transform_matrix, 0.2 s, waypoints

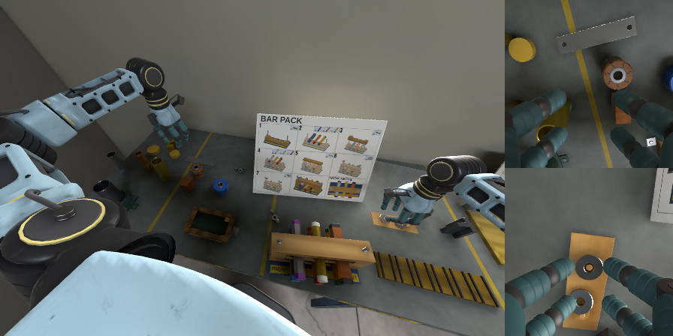R 558 -248 60, 0 0 -100, 92 40 0, 23, tips 18 -20 131, 19 20 131, -19 19 131, -19 -20 131. L 401 511 181, 0 0 -100, 1 -100 0, 38, tips 19 27 131, 19 -26 131, -19 -27 131, -19 27 132. Base. Head 29 50. Camera 121 39 579, 56 31 -76, 48 -88 0
right matrix: -0.397 0.918 -0.004 0.558 0.918 0.397 0.002 -0.248 0.004 -0.003 -1.000 0.060; gripper: 0.023; thumb: 0.018 -0.020 0.131; index: 0.019 0.020 0.131; middle: -0.019 0.019 0.131; ring: -0.019 -0.020 0.131
left matrix: 1.000 0.007 0.004 0.401 0.007 -1.000 0.002 0.511 0.004 -0.002 -1.000 0.181; gripper: 0.038; thumb: 0.019 0.027 0.131; index: 0.019 -0.026 0.131; middle: -0.019 -0.027 0.131; ring: -0.019 0.027 0.132
base: 0.000 0.000 0.000
head: 0.504 0.867

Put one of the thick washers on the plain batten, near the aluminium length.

right matrix: -0.397 0.918 0.001 0.558 0.918 0.397 0.000 -0.247 -0.001 0.001 -1.000 0.035; thumb: 0.018 -0.021 0.131; index: 0.019 0.019 0.131; middle: -0.019 0.020 0.131; ring: -0.019 -0.019 0.131
left matrix: 1.000 0.006 0.004 0.401 0.006 -1.000 0.003 0.511 0.004 -0.003 -1.000 0.181; thumb: 0.019 0.028 0.131; index: 0.019 -0.027 0.131
